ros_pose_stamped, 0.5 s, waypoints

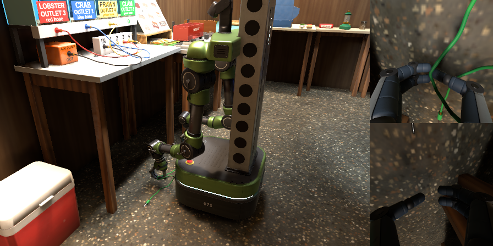R 340 -294 116, 27 -20 -94, 96 0 27, 22, tips 0 -20 130, 12 20 130, -12 19 131. L 398 83 41, 27 0 -96, -96 1 -27, 0, tips 0 9 130, 12 -8 131, -12 -7 130. Base. Camera -331 1355 1108, 35 -84 -42, -92 -39 1
right_pose: {position: {x: 0.3404, y: -0.2939, z: 0.1160}, orientation: {x: 0.707, y: 0.687, z: 0.028, w: 0.166}}
right_gripper: {position: 0.0223}
right_thumb: {thumb_x: 0.0000, thumb_y: -0.0200, thumb_z: 0.1295}
right_index: {index_x: 0.0115, index_y: 0.0195, index_z: 0.1304}
right_middle: {middle_x: -0.0115, middle_y: 0.0193, middle_z: 0.1307}
left_pose: {position: {x: 0.3976, y: 0.0835, z: 0.0406}, orientation: {x: -0.697, y: 0.703, z: -0.098, w: 0.097}}
left_gripper: {position: 0.0000}
left_thumb: {thumb_x: 0.0000, thumb_y: 0.0093, thumb_z: 0.1302}
left_index: {index_x: 0.0115, index_y: -0.0084, index_z: 0.1307}
left_middle: {middle_x: -0.0115, middle_y: -0.0072, middle_z: 0.1301}
base: {forward: 0.0000, left: 0.0000, turn_left: 0.000}

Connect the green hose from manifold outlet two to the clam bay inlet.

right_pose: {position: {x: 0.3404, y: -0.2939, z: 0.1162}, orientation: {x: 0.707, y: 0.687, z: 0.029, w: 0.165}}
right_thumb: {thumb_x: 0.0000, thumb_y: -0.0195, thumb_z: 0.1294}
right_index: {index_x: 0.0115, index_y: 0.0190, index_z: 0.1304}
right_middle: {middle_x: -0.0115, middle_y: 0.0188, middle_z: 0.1306}
left_pose: {position: {x: 0.4239, y: 0.0831, z: 0.0407}, orientation: {x: -0.697, y: 0.703, z: -0.098, w: 0.097}}
left_thumb: {thumb_x: 0.0000, thumb_y: 0.0010, thumb_z: 0.1253}
left_index: {index_x: 0.0115, index_y: -0.0043, index_z: 0.1284}
left_middle: {middle_x: -0.0115, middle_y: -0.0030, middle_z: 0.1288}
base: {forward: -0.0240, left: 0.0000, turn_left: 0.000}
